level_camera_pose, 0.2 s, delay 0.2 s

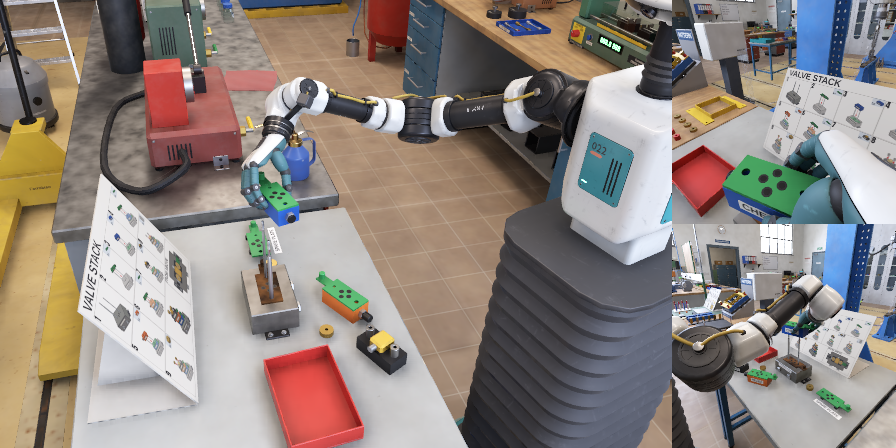R -110 661 1021, 32 77 -55, -79 -11 -61, 39, tips 15 19 124, 18 74 125, 4 72 125, -13 70 122, -28 69 109. Base. Camera 1725, 1 58 82, 100 -2 0
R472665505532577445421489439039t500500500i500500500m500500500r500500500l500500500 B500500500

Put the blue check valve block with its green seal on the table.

R482677518542577452435489425024t504552475i503469490m501484495r501492498l500498500
